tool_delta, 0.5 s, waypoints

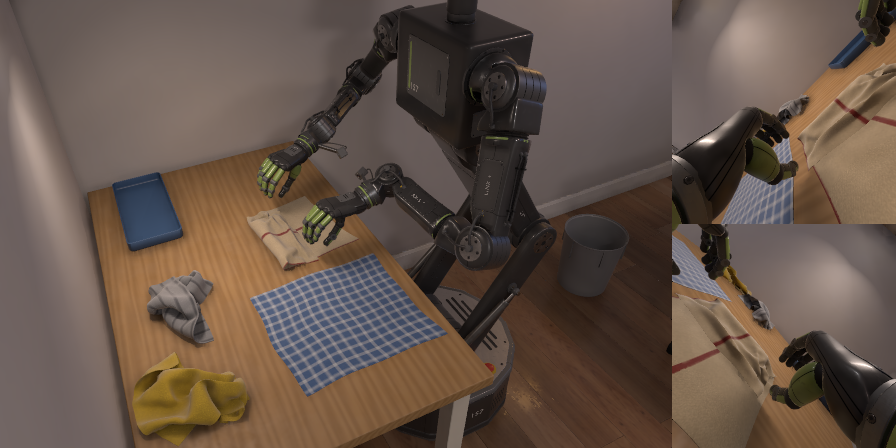R -191 827 1237, -45 83 -33, -48 -53 -70, 39, tips 15 20 124, 21 74 125, 4 74 125, -13 74 121, -27 76 109. L -74 827 1039, -45 83 -33, 80 54 26, 38, tips 15 -20 124, 21 -73 125, 4 -73 125, -13 -73 122, -27 -76 109. Base. Camera 1672, -2 60 80, 100 4 0

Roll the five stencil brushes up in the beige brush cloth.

R497495487516514482501t500500500i500500500m499499500r500499500l500500500 L505505483484515521501t500501500i500499500m500500500r500501500l500500500 B500500500
